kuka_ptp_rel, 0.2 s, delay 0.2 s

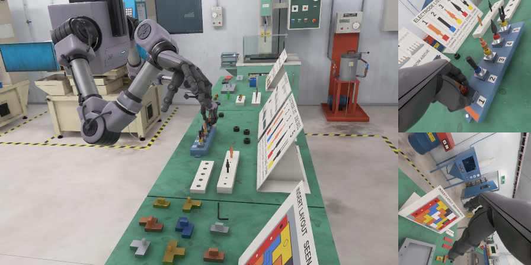R joints 25 32 122 -7 -104 -2, 483 -506 443, 2 -57 -82, 95 -23 19, 96, tips 15 -12 123, 26 105 124, 5 106 125, -16 106 122, -40 102 103. L joints -21 40 109 52 -49 -25, 370 393 62, 1 0 -100, -85 52 0, 24, tips 14 -28 124, 22 -68 125, 5 -67 125, -12 -43 56, -28 -40 51. Torso joints 613. Base. Camera 670 -1210 666, -20 90 -38, 98 19 -6

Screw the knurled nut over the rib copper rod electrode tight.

L: PTP_REL {A1 3.91, A2 0.39, A3 -3.50, A4 7.25, A5 -6.69, A6 -12.57}
L: GRIP(9.6)
